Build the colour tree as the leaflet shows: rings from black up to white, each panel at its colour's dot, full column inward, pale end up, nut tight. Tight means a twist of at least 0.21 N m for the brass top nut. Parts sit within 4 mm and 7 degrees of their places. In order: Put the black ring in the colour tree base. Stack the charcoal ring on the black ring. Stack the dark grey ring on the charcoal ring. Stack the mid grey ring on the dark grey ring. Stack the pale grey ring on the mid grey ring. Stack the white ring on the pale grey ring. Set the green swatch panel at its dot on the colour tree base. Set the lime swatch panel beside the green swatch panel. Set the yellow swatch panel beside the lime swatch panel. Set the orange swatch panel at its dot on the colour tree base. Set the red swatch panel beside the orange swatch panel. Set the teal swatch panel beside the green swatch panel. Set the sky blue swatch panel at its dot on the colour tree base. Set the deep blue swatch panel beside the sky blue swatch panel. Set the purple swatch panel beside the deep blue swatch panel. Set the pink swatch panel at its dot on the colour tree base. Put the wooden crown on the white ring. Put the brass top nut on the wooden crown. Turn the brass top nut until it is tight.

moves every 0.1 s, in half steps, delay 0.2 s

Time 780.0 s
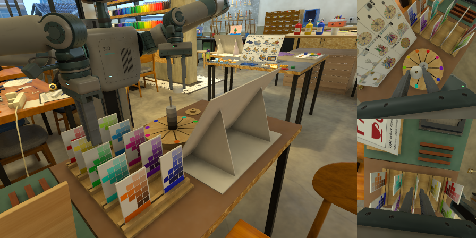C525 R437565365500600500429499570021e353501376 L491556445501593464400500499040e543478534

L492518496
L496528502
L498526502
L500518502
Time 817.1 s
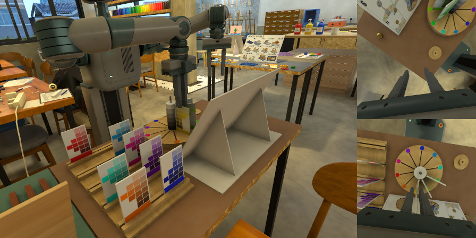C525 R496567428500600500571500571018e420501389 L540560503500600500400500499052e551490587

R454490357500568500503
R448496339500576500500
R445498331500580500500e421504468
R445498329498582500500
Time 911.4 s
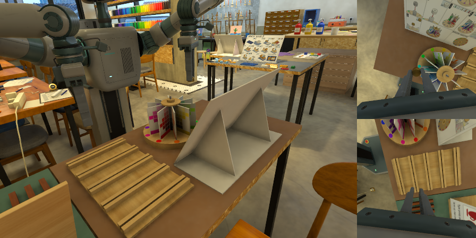C525 R427560382500600500546500411018e342488382 L504553464500600501479501402029e539467539

L433498410498428500500e417466404
L456502437498452500500
L477506465496472500500
L490514484
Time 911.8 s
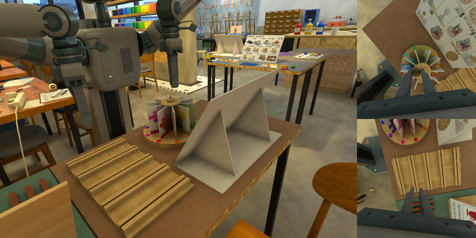C525 R427560382500600500546500411018e342487382 L488554446500600501534501406029e523459518

L496524496
L498526500
L500522502
L500512502
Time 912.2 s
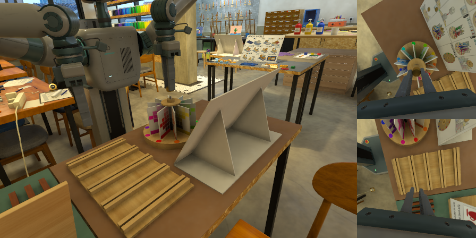C525 R427560382500600500546500411018e342487382 L485556441500600500545500411029e520459513

hold
hold
hold
hold
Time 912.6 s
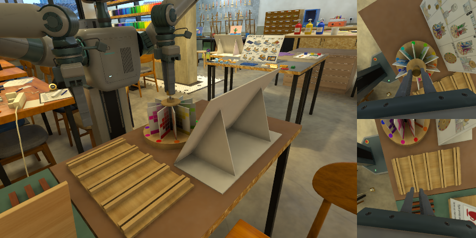C525 R427560382500600500546500411018e342487382 L485559440500600500545500411029e520460512

hold
hold
L502498504
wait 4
L498498502
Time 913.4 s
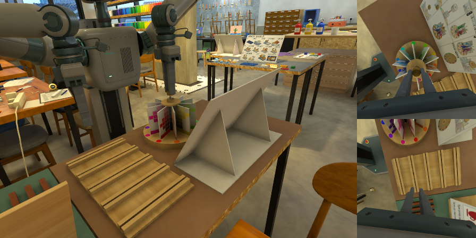C525 R427560382500600500546500411018e342487382 L485559441500600500545500411029e520460512

L498500502
L498504502
L498508504
L498510504
L500510504
L500510502
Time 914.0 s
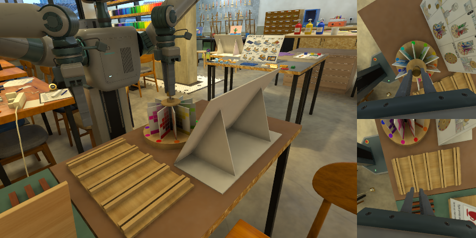C525 R427560382500600500546500411018e342487382 L485560441500600500545500411029e520460512

L500510502
L500512504
L500510504
L500498504
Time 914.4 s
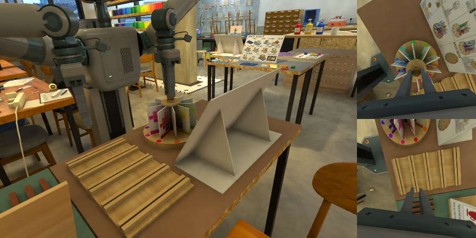C525 R427560382500600500546500411018e342487382 L485562440500600500545500411029e520461511

hold
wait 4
L500498504500516500500
L500498504500536500500
L500500504500570500500
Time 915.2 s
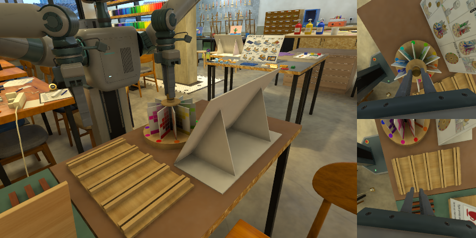C525 R427560382500600500546500411018e342487382 L485562440500600500545500411029e520461511

L500500504500600500500
L500500504500624500500
L502500504500636500500
L502500504500642500500
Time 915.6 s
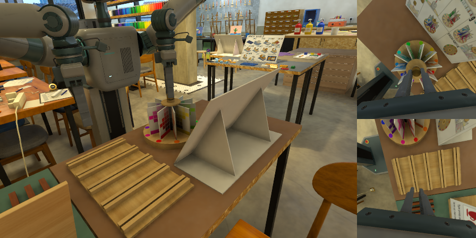C525 R427560382500600500546500411018e342487382 L485562441500600500515500401029e523465511

L502500504500644500500
L502500504500644500500e524550493
L502500504500644500500
L500500504500644500500
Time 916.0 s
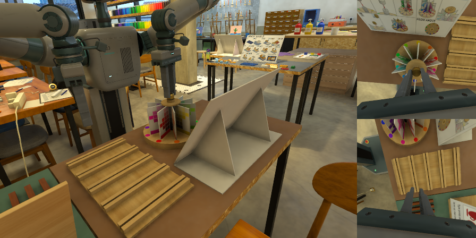C525 R427560382500600500546500411018e342487382 L485562441500600500440500420029e529474511

L500500502500644500500
L500500502500644500500e516546490
L500500502500644500500
L500500502500644500500
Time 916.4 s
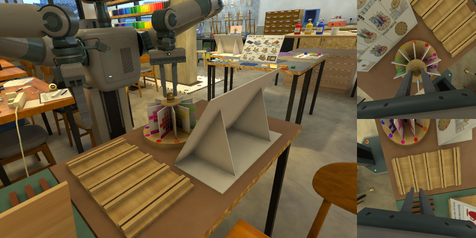C525 R427560382500600500546500411018e342488382 L485562441500600500401500489029e533481510

L500500502500644500500e510538492
L500500502500644500500
L500500502500644500500
L500500502500644500500
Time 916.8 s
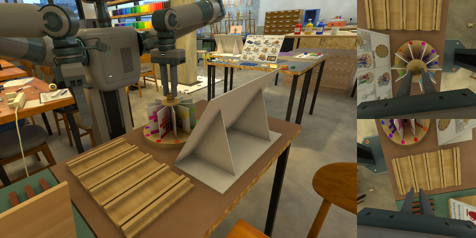C525 R427560382500600500546500411018e342487382 L485562441500600500424500565029e535487509

L500500502500644500500e508534494
L498500502500646500500
L498500502500646500500
L498500504500644500500
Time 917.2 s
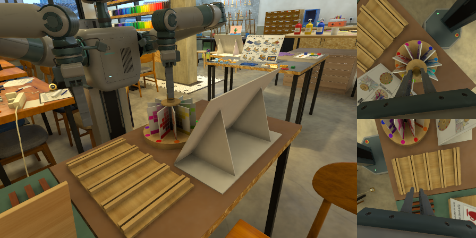C525 R427560382500600500546500411018e342487382 L485562441500600500496500600029e537493508

L498500504500644500500e504530494
L498500504500644500500
L498500504500642500500
L498500504500630500500
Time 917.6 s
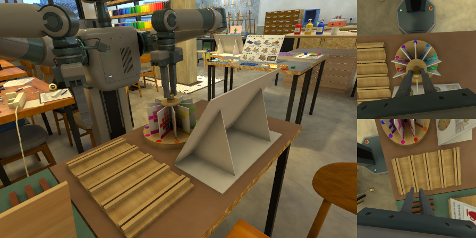C525 R427560382500600500546500411018e342487382 L485563440500600500570500571029e537498508

L498500504500614500500e502520496
L500500504500586500500
L500500504500558500511
L500500504500532500500
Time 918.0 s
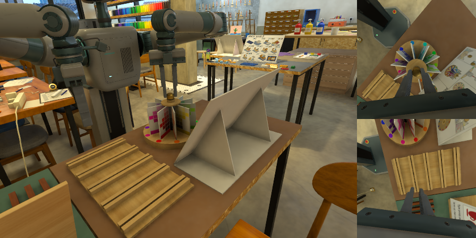C525 R427560382500600500546500411018e342487382 L485563440500600500600500504029e538502507

hold
hold
hold
hold
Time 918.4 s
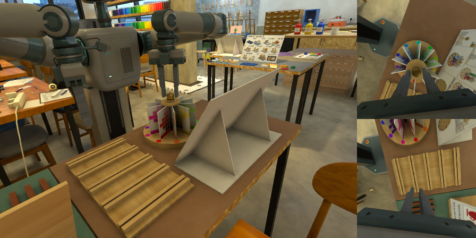C525 R427560382500600500546500411018e342487382 L485563441500600500598500478040e538503507

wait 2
L500498504500484500500
L500498504500462500500
L500498504500428500500
L500498504500396500500
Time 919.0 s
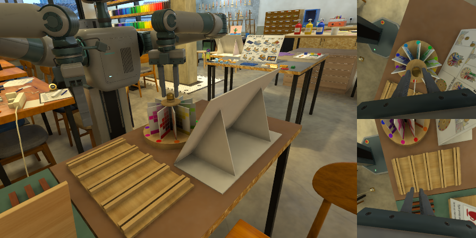C525 R427560382500600500546500411018e342487382 L485563440500600500598500479040e538503507

L500498502500374500500e498478504
L500498502500360500500
L500498504500354500500
L500498504498352500500
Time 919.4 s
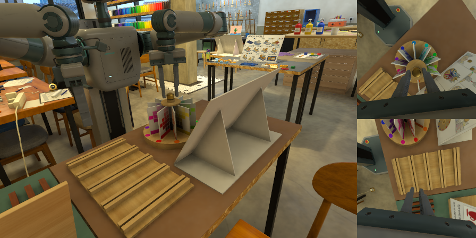C525 R427560382500600500546500411018e342487382 L485563441500600500596500529040e538501507

L500498504498352500500e496472506
L500498502498352500500
L500498504500352500500
L498498502500352500500e492470502
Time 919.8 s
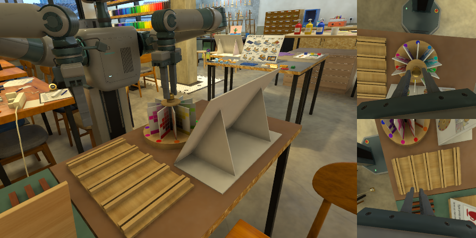C525 R427560382500600500546500411018e342487382 L485563441500600500543500590040e537496508

L500498504500352500500
L500498502498352500500
L500498504498352500500e490468504
L500498504498352500500
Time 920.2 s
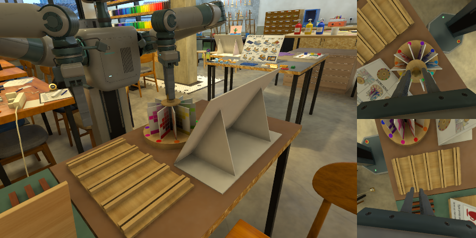C525 R427560382500600500546500411018e342487382 L485563441500600501461500592040e536491509

L500498504500352500500
L500498502500352500500e484460502
L498498502500352500500
L500496502498352500500
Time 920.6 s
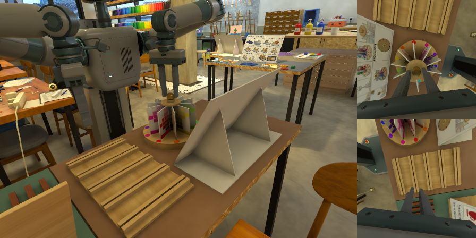C525 R427560382500600500546500411018e342487382 L485563441500600500405500533040e534485510

L500498504498352500500
L500498504498354500500e478458503
L500498504500366500500
L500498502500384500500
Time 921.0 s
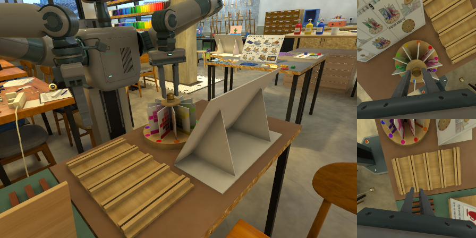C525 R427560382500600500546500411018e342487382 L485563441500600500413500451040e531478510

L500498502500414500500
L500498502500442500460
L500498504500468500500
hold
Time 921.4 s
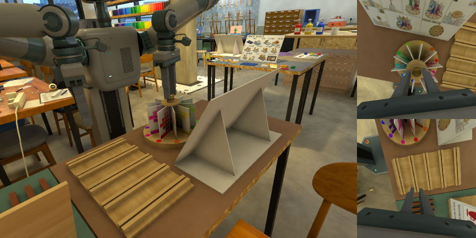C525 R427560382500600500546500411018e342487382 L485563441500600500464500407040e528472511

hold
hold
hold
hold
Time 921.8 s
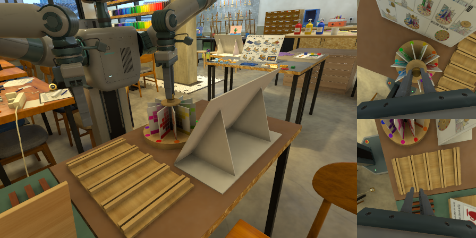C525 R427560382500600500546500411018e342487382 L485563441500600500477500403028e527470511

hold
L500498504500518500500
L500498504500540500500
L500498504500574500500
L500498504500604500500e518534496
L500498504500628500500
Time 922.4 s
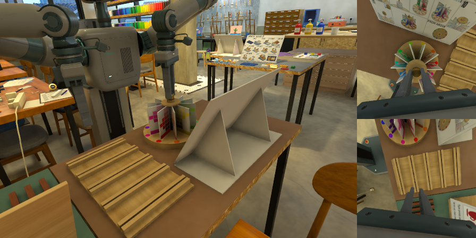C525 R427560382500600500546500411018e342487382 L485563441500600500466500406028e528471511

L500498504500642500500
L500498504500648500500
L500498504500650500500
L500498504500650500500e516544494
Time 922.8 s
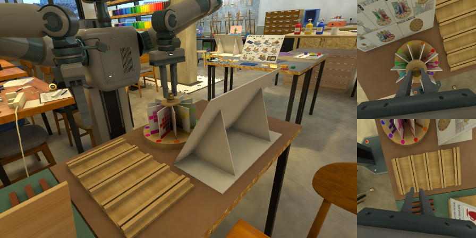C525 R427560382500600500546500411018e342487382 L485563441500600500413500452028e531477510

L500498504500650500500
L500498504500650500500
L500498504500650500500
L500498504500650500500e512538494
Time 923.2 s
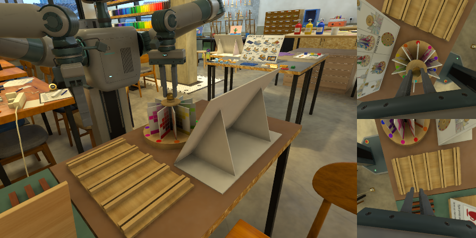C525 R427560382500600500546500411018e342487382 L485563441500600500406500534028e534484510

L500498504500652500500
L500498504500652500500
L500498504500650500500
L500498504500650500500e506532494
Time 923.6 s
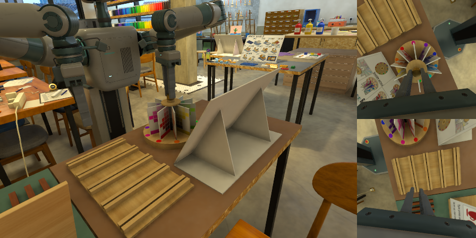C525 R427560382500600500546500411018e342487382 L485563441500600500464500593028e536491509

L500498504500650500500
L500498504500650500500
L500498504500650500500
L500498504500650500500e504528496
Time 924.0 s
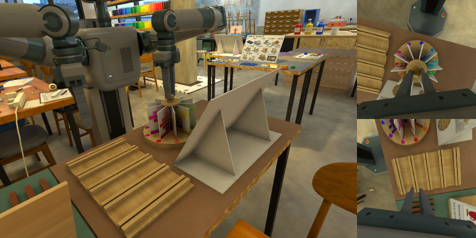C525 R427560382500600500546500411018e342487382 L485563441500600500547500588028e537496508

L500498504500648500500
L500498504500636500500
L500498504500618500500
L500498504500590500500
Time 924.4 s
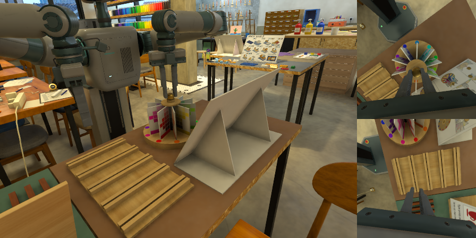C525 R427560382500600500546500411018e342487382 L485563441500600500597500524028e538501507

L500498504500562500512
L500498504500534500500
hold
hold
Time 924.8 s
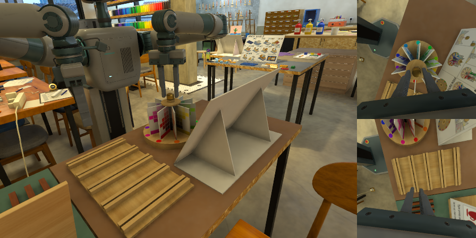C525 R427560382500600500546500411018e342487382 L485563441500600500597500474040e538504507

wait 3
L500498504
hold
hold
L500498502500484500500
L500498502500462500500
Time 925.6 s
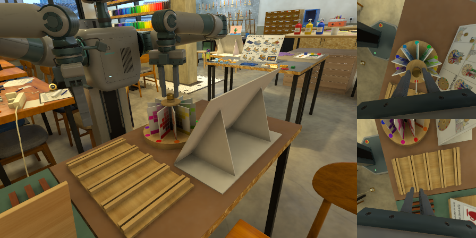C525 R427560382500600500546500411018e342487382 L485563441500600500596500471040e538504507

L500498502500428500500e500486504
L500498504500398500500
L500498504500374500500
L500498504500362500500
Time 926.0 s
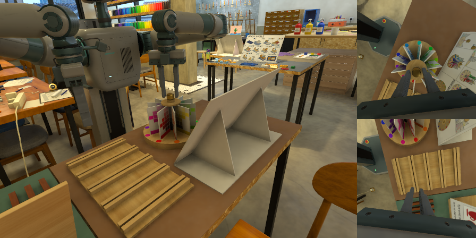C525 R427560382500600500546500411018e342487382 L485563441500600500599500488040e538503507

L500498504500356500500e496474504
L500498502500354500500
L500498502500354500500
L498498502498354500500
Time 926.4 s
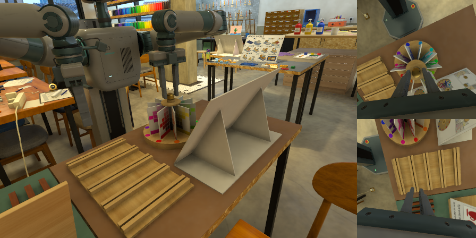C525 R427560382500600500546500411018e342487382 L485563441500600500581500558040e538499508

L500498504498354500500
L500498504498354500500e494470504
L500498502500354500500
L500498502500354500500
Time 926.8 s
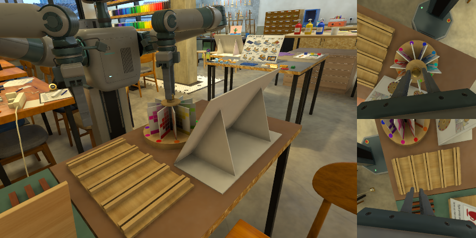C525 R427560382500600500546500411018e342488382 L485563441500600500512500599040e537495508

L500498502500354500500e488466502
L500498502498352500500
L500498504498352500500
L498498504498354500500
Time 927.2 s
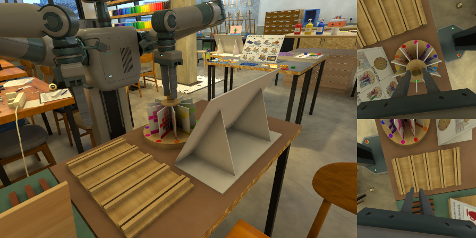C525 R427560382500600500546500411018e342487382 L485563441500600500434500576040e535489509

L498498504500354500500e486462502
L500498504500354500500
L500496502500354500500
L500498502500354500500
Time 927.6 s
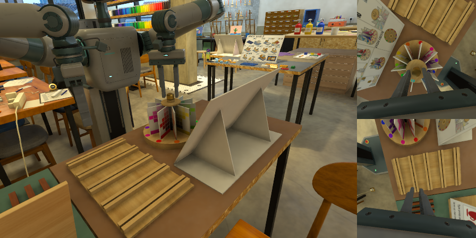C525 R427560382500600500546500411018e342488382 L485563441500600500400500502040e534483510

L500498502500354500500e476458501
L500498502498352500500
L500498504498352500500
L500498504500356500500
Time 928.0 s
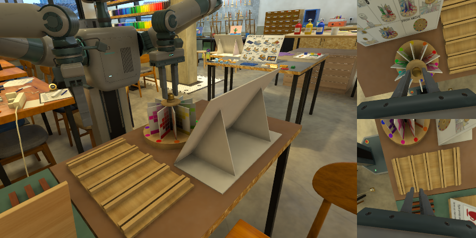C525 R427560382500600500546500411018e342487382 L485563441500600501431500427040e530476510

L500498504500368500500
L500498502500386500500
L500498502500414500500
L500496502500442500460
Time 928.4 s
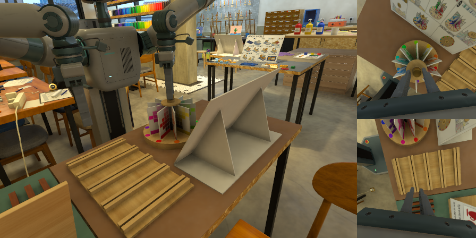C525 R427560382500600500546500411018e342487382 L485563441500600500506500400040e526468511

L500498504500468500500
hold
L500498504
hold
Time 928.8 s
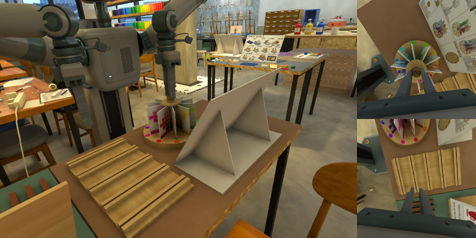C525 R427560382500600500546500411018e342487382 L485563441500600500545500411029e523464511

hold
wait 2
L500498504500516500500
L500498504500538500500
L500498504500572500500e516524496
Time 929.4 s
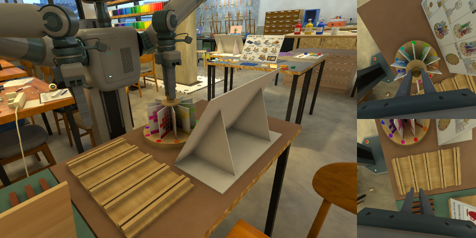C525 R427560382500600500546500411018e342487382 L485563441500600500546500411028e523464511

L500498504500600500500
L500498504500624500500
L500498504500636500500
L500498504500642500500
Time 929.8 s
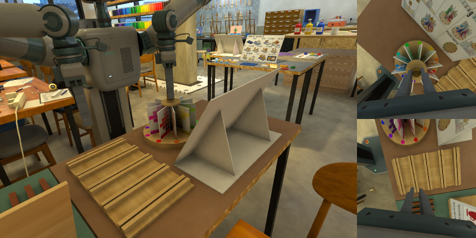C525 R427560382500600500546500411018e342487382 L485563441500600500507500400028e525467511

L500498506500644500500
L500498506500644500500
L500498506500646500500e520544495
L500498506500646500500
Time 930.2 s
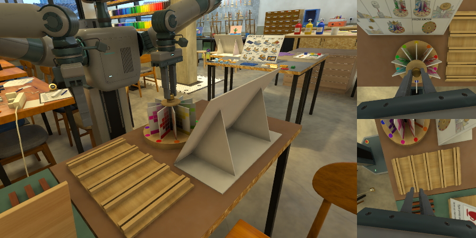C525 R427560382500600500546500411018e342487382 L485563440500600500433500426028e530475510

L500498506500646500500
L500498506500646500500
L500498506500644500500
L500498506500644500500e512540494
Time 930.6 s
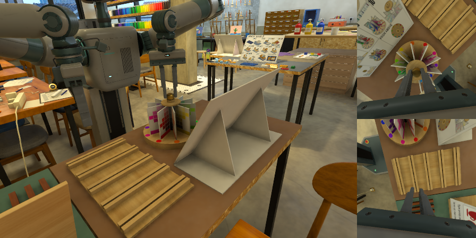C525 R427560382500600500546500411018e342487382 L485563440500600500400500499028e533482510

L500498506500644500500
L502498506500646500500
L502498506500646500500
L502498506500646500500e506534492
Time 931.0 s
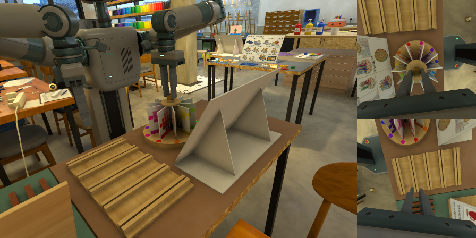C525 R427560382500600500546500411018e342487382 L485563440500600500431500573028e535489509

L502498506500646500500
L502498506500644500500
L502498504500644498500
L502498504500644498500e504526494
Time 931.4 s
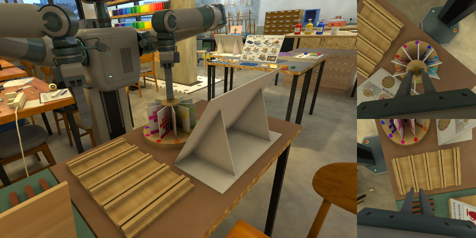C525 R427560382500600500546500411018e342488382 L485563441500600500508500600028e537494509

L502498504500646498500
L502498504500646500500
L502498504500644500500
L502498504500630500500
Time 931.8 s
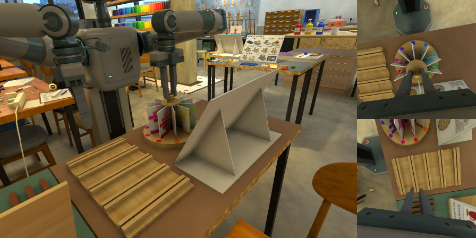C525 R427560382500600500546500411018e342487382 L485563441500600500578500562028e538499508

L502498504500612500500
L500498504500584500500e498510494
L500498504500558500512
L500498504500534500500
